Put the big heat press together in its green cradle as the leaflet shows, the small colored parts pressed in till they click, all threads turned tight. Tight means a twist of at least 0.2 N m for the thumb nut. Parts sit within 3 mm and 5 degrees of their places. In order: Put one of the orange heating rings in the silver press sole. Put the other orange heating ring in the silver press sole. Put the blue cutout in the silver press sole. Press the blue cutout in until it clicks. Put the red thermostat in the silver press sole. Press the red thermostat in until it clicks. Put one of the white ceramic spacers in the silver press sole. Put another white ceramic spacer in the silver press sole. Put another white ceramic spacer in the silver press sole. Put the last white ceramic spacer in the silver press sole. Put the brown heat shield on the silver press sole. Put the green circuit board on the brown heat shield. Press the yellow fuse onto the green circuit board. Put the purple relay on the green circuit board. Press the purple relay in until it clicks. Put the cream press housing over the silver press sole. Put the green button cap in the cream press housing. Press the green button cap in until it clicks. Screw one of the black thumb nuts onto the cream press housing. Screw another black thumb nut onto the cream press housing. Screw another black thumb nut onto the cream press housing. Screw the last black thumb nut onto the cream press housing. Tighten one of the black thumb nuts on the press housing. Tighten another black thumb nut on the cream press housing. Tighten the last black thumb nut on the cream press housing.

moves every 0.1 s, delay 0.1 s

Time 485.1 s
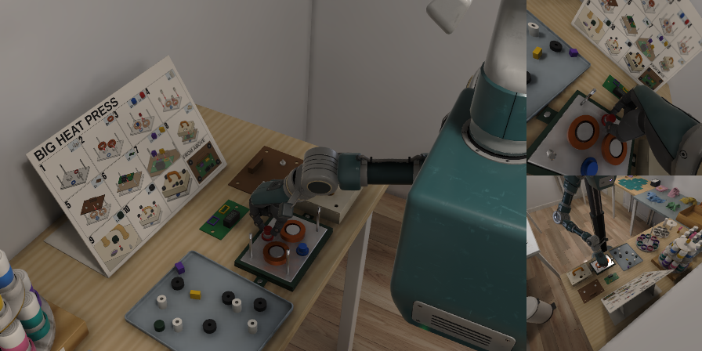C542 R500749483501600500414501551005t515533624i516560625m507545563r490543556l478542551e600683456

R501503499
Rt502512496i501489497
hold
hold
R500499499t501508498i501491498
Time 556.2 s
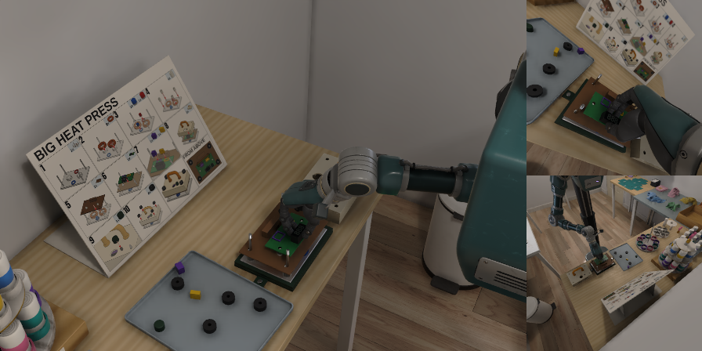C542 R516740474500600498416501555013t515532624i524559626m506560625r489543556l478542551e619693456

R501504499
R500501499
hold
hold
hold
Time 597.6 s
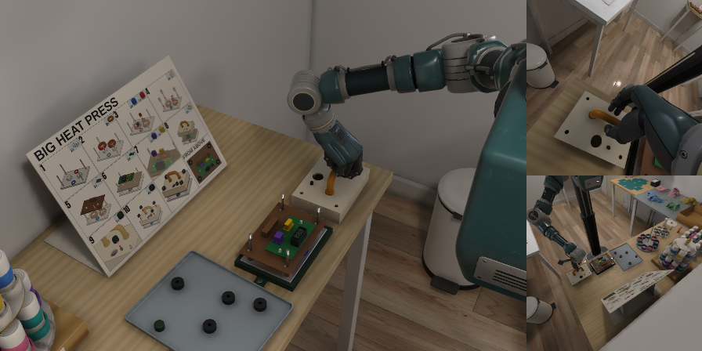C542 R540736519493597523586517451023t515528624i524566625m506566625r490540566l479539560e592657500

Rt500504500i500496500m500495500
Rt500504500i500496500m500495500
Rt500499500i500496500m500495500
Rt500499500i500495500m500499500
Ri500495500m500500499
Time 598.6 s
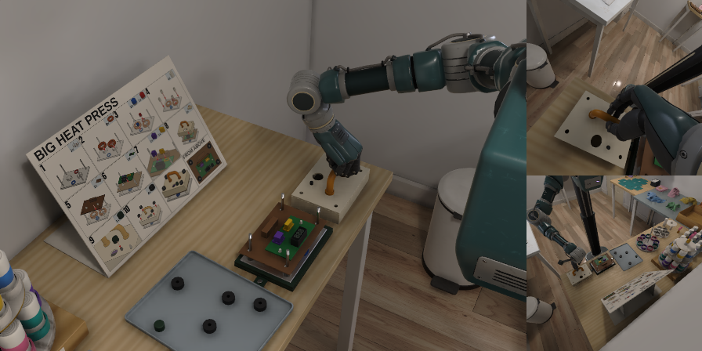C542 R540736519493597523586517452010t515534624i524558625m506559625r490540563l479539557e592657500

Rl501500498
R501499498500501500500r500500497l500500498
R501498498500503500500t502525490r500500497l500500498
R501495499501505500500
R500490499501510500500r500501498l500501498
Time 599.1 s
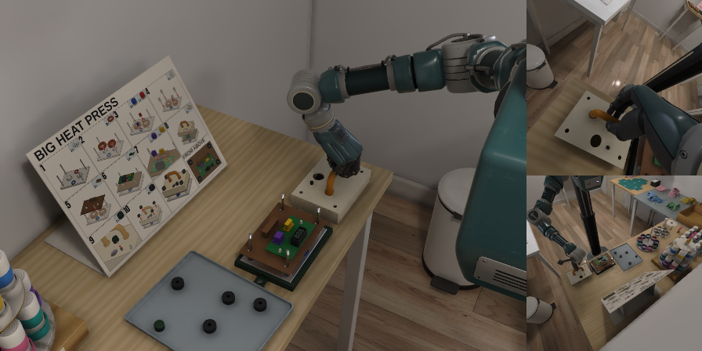C542 R540736519495597524584517448010t515534624i524558625m505558625r490540559l479540553e592657500

R499486499500515500500
R499483498500518500500
R499482498500519500500r500501499l500501499e500494503
R498482497500520500500e500493503
R498483497500520500500
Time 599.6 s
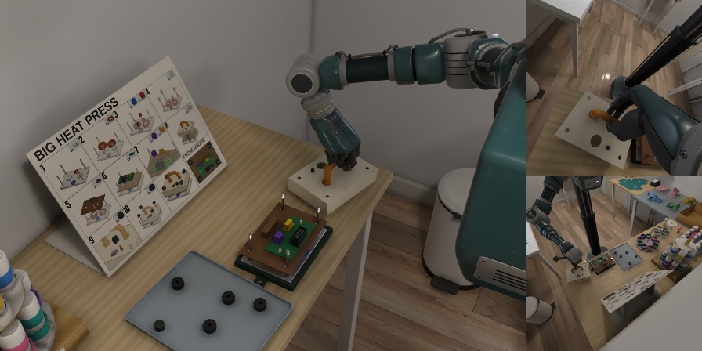C542 R540729519501597524567517428010t515534624i524558625m505558625r490541557l478541552e592655501

R498484497500520500500r499501499
R498484497500520500500
R497485497500520500500
R497486496500520500500
R496486496500520500500
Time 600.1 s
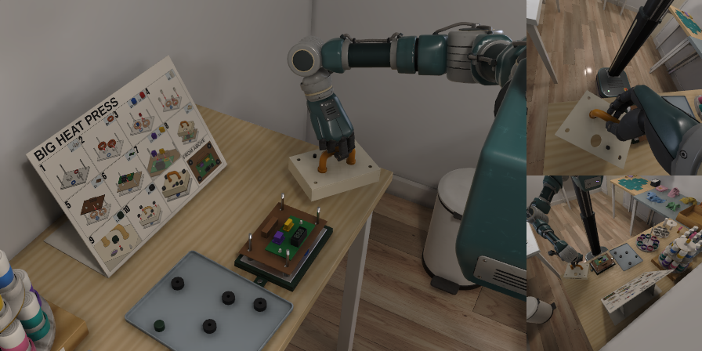C542 R538721518511597522535517408010t515534624i524558625m505558625r490542556l478541551e594653502

R496487496501520500500
R496487496501520501500
R495488495500520501500
R495488495500520500500
R494489495500520500500
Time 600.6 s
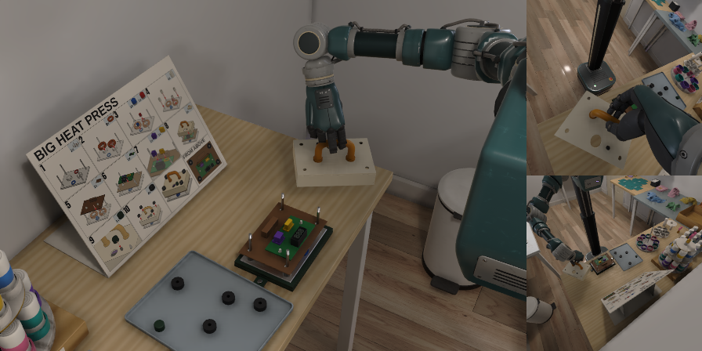C542 R536715516518597517500518402010t515534624i524558625m505558625r490542556l478541551e596652502

R494489495500520500500t501524491r500501499
R494490495500520500500
R493491494500520501500
R493491494500520501500
R493492494500520500500
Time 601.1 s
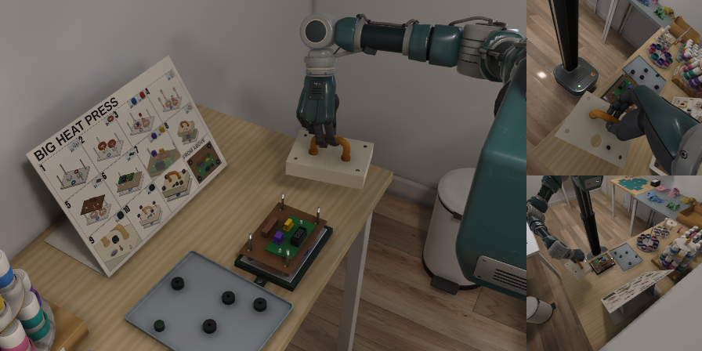C542 R533711514523597510466518408010t515534624i524558625m505558625r490543556l478541551e600652502

R493492494500520500500
R492493493501520500500
R492493493501521500500
R491494492500520500500
R491494492500520501500m500486493e508496501
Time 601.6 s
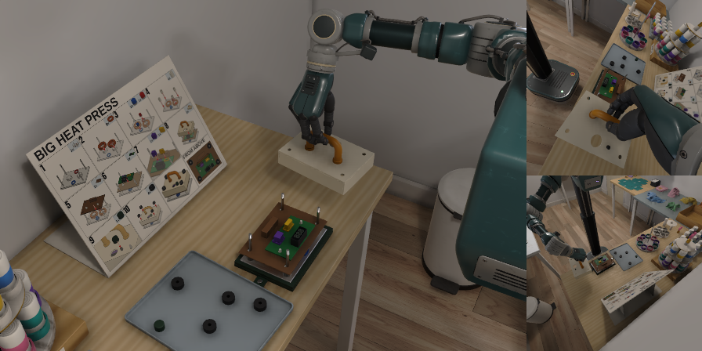C542 R528708511526597502436519426010t515534624i524558625m505558625r490543556l478541551e604651502

R491495492500520501500e509495501
R491495492500520500500
R490497492500520500500
R489497491500520500500
R487497489500520501500
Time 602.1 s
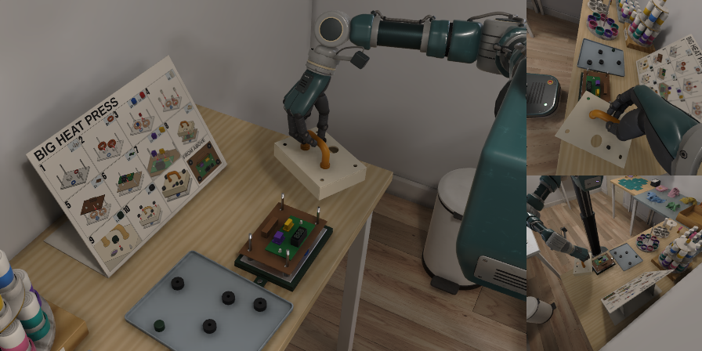C542 R524706508525597493416519450010t514534624i524558625m506558625r490543556l478541551e607650502

R485497487500520500500
R484498487500520500500
R483498487501520500500
R484499487501521500500
R485499487500521500500
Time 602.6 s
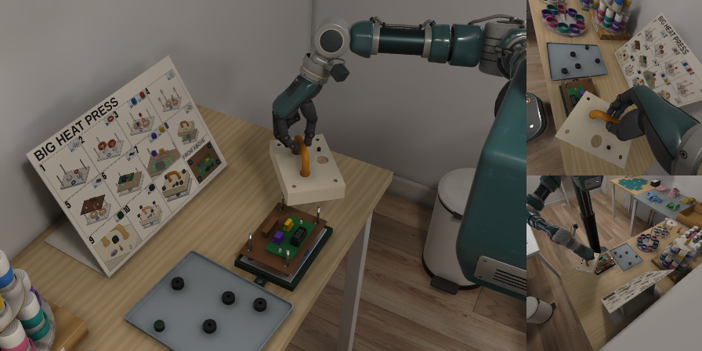C542 R515706501521597485403519486010t514533624i524558625m506558625r490543556l478541551e608651501

R487500488500520501500
R488500489500520501500
R490501491500520500500
R491501492500520500500
R492502492500520500500
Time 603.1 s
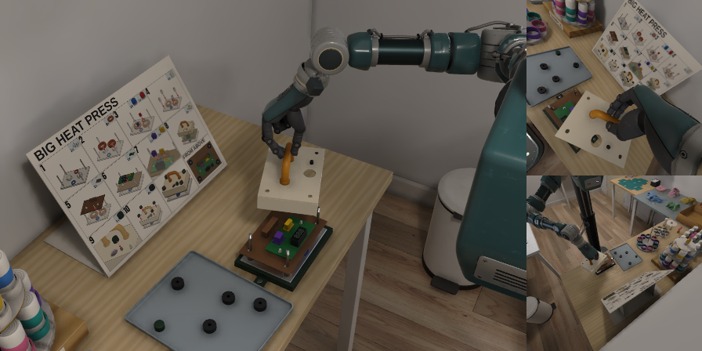C542 R508707497514597479404519521010t514533624i524558625m506558625r490543556l478541551e607654500

R493502492500520500500
R494503494500519500500
R496503495500517500500
R496506495500511500500
R497508496500505500500
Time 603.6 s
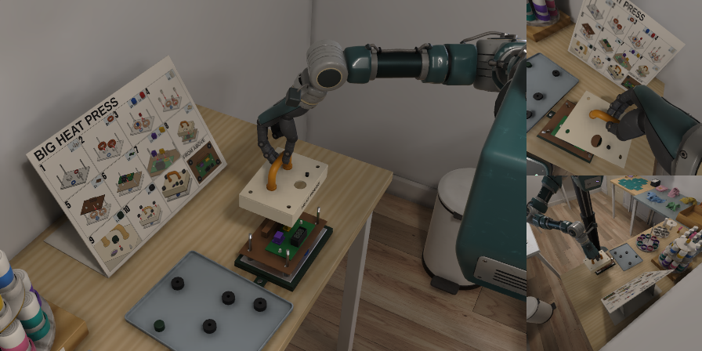C542 R505709494507597475415519548010t514533624i524558625m506558625r490543556l478541551e606658498

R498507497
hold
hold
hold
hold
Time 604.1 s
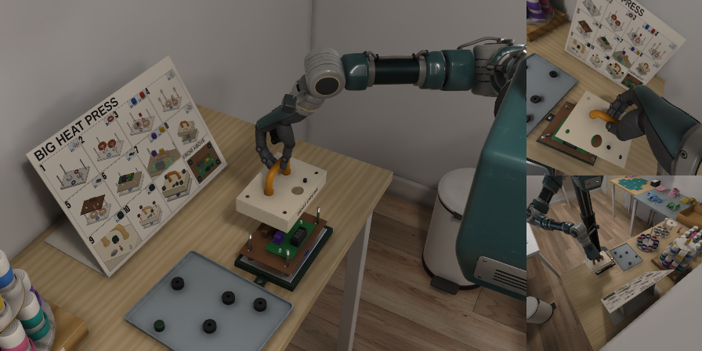C542 R505711494507597475415519549010t514533624i524558625m506558625r490543556l478541551e605659498

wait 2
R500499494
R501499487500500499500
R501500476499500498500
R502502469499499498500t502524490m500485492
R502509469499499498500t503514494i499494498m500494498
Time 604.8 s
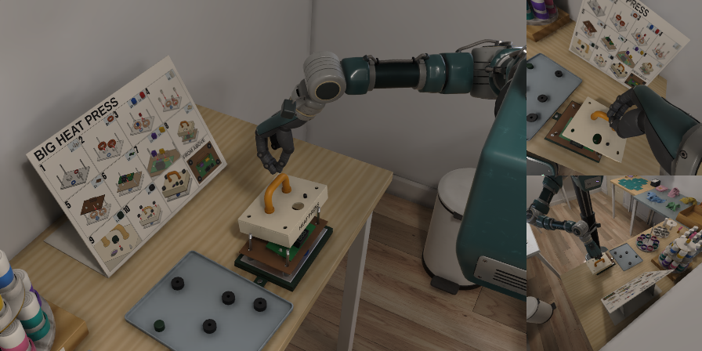C542 R505711486509596474415521549000t515545621i523553623m506551622r490543556l478541551e604661497

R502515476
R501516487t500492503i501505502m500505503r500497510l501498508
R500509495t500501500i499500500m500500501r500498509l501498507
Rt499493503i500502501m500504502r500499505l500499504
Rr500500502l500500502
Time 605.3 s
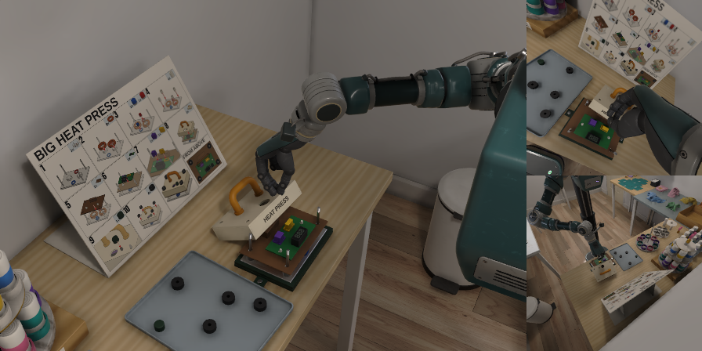C542 R505717480510596474415522548000t516543622i523555624m506553624r490540564l479539558e603664495

R499499500t499490502i501506501m500508501r500500502
R496500503500500498500t500487501i501511501m500512501
R491501508500501496500t500487500i500512500m500513500
R482502516499501493500i500508500m500508500
R475504523499501491500
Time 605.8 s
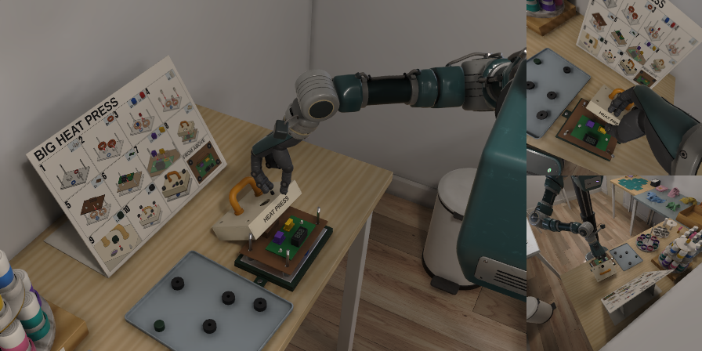C542 R502717484515595473417527549027t515526624i524567625m506568625r490540566l479539559e597665495

R468505530499501489500
R465507534499501488500
R464509535499501486500
R468511531499502486500
R476511523499502486500
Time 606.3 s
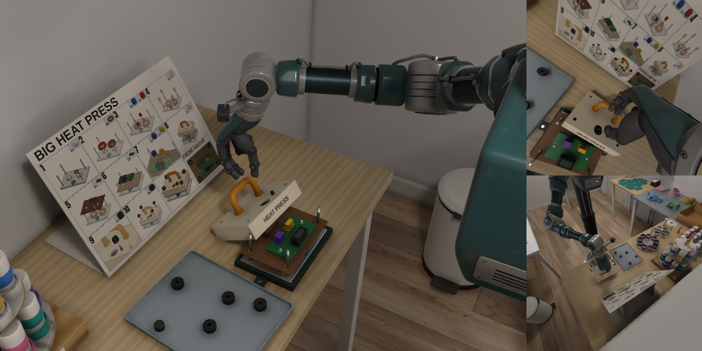C542 R485722500535588469426547549029t515525624i524568625m506568625r490540566l479539559e568664491

R485511515500501489500
R492510508501500494500
R497510504501500498500
hold
hold
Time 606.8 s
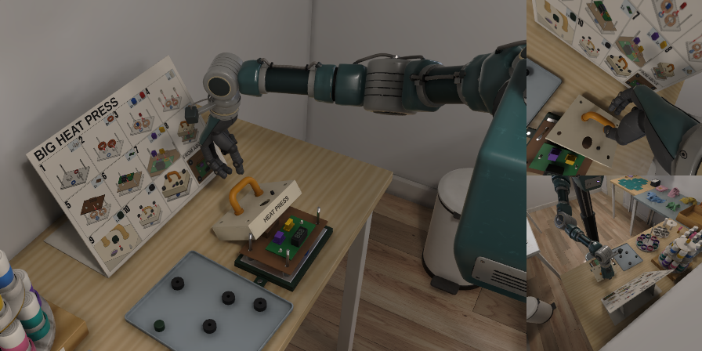C542 R481727505545584468432555549029t515525624i524568625m506568625r490540566l479539559e555660486

hold
hold
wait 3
R502503497
R504507496
R506512494
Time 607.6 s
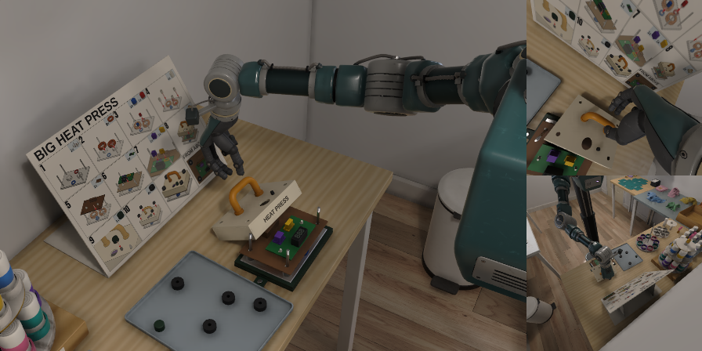C542 R481728505544584469432554549029t515525624i524568625m506568625r490540566l479539559e555661486

R508515493
R508514493499500500500
R506510494
hold
hold
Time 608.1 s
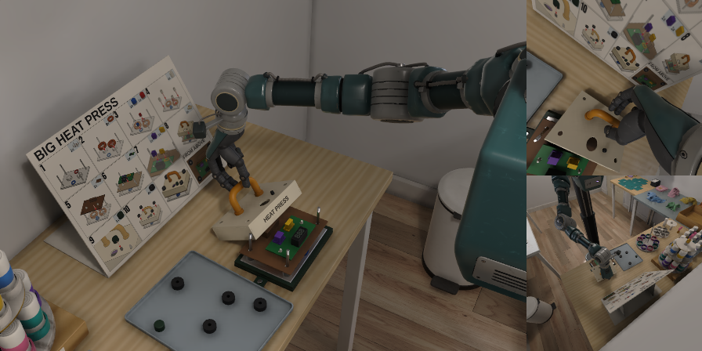C542 R484734502544584468432555549029t515525624i524568625m506568625r490540566l479539559e558664485

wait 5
Rt500505500i500496500m500495500
R501499498
Rt500505500i500495500m500495500
Rt500504500i500495500m500495500
Rt500504500i500495500m500495500
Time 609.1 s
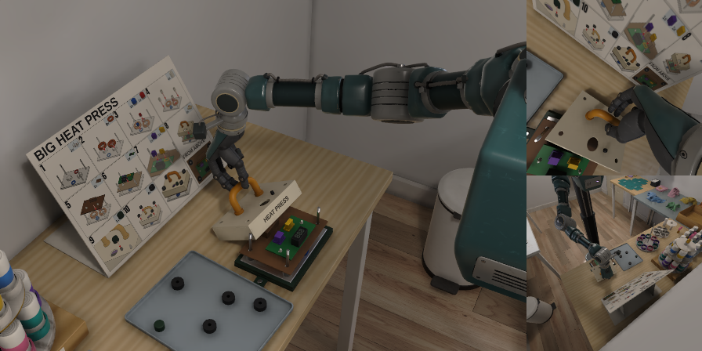C542 R484734502544584468432555549020t515529624i524564625m506564625r490540566l479539559e558664485

Rt500504500i500495500m500495500
R501499499t500504500i500495500m501500500
Rt501510497i499495498m500495497r500500499
Rt502522492i498491496m499490495r500500497l500500498
Rt504530487i497486494m499485493l501500497
Rr500500497
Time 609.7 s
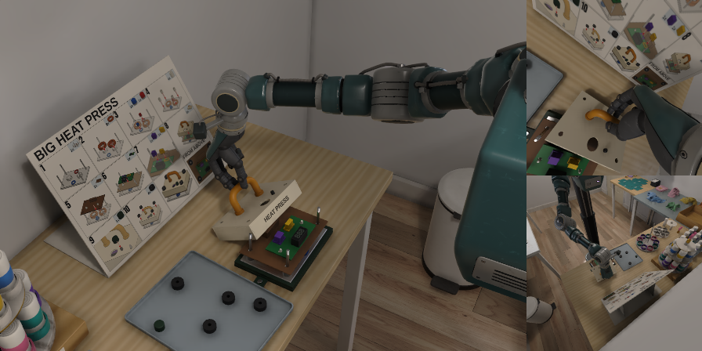C542 R484734502544584468432555549011t515534624i524560625m506560625r490540565l478539559e558664485

Rt504529487i498485494m499485493r500500497l501501498
Rl501500498
Rr500500497l500500498
hold
R500494499r500501497l500500498
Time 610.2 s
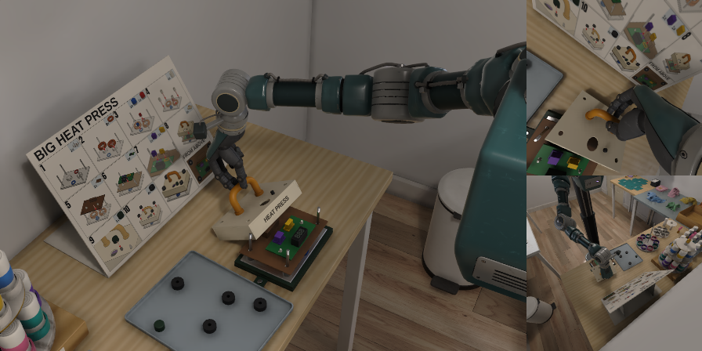C542 R484734502544584468432555549010t515534624i524559625m506559625r490540560l479540555e558664485

R499488499
R498479500r500501498l500501498
R498474499
R501472498502500502500
R505474496504499505500r500501499l500501499
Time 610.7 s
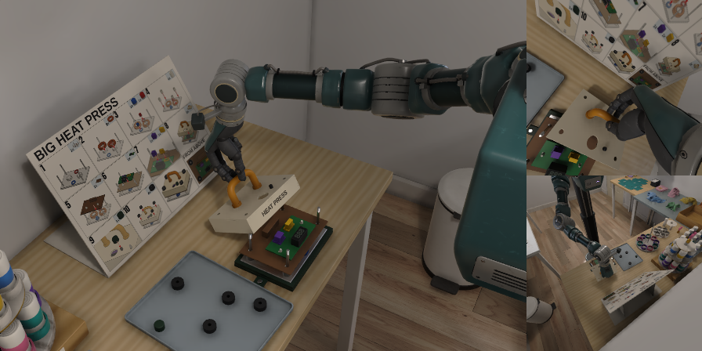C542 R483726502544584468432554549010t515534624i524559625m506559625r490541557l478541552e560662488

R511473494506498509500e531498516
R515471492508497512500
R520473490509497514500
R522478487509497515500
R526485485509497515500
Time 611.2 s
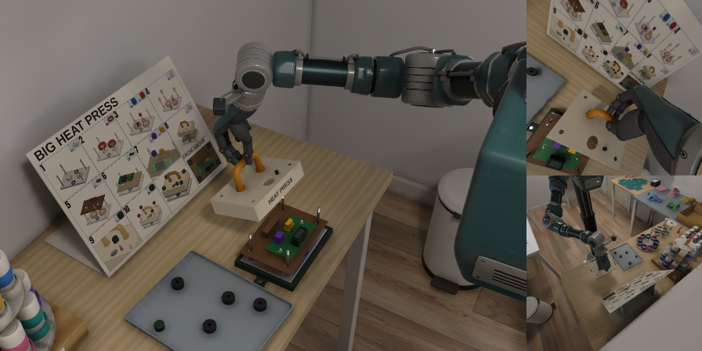C542 R488714501530593480422536552010t515534624i525559625m506559625r490542556l478542551e576662494

R529491484510496514500
R530497485509497513500
R527500485507497512500
R520502488505498509500
R512501492503498505500
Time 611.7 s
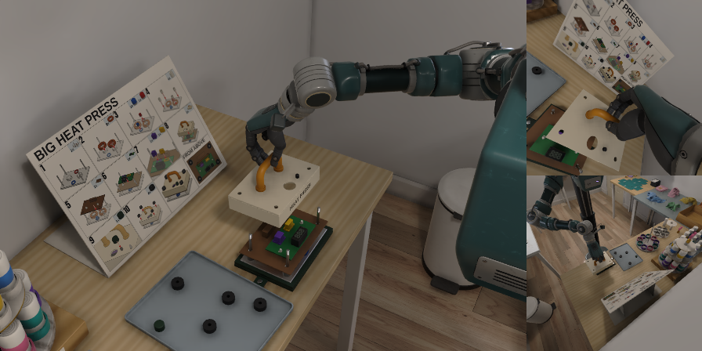C542 R502711494504600498414505551010t515534624i525559625m506559625r490542556l478542551e604660497

R505500496502499502500
hold
hold
R501499498
hold
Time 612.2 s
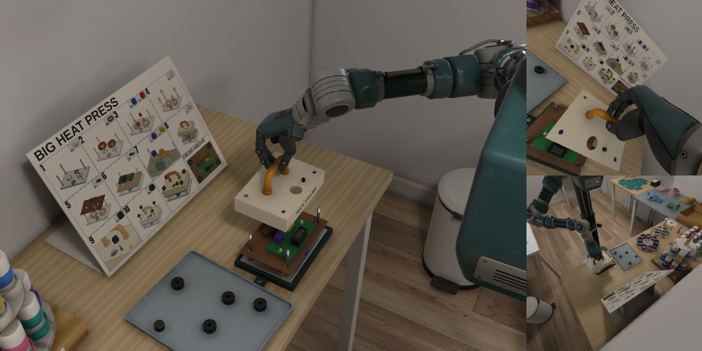C542 R504711493501600500413501550010t515534624i525559625m506559625r490542556l478542551e606659497

hold
hold
R501499494
R501500487500500499500
R502501476499500498500
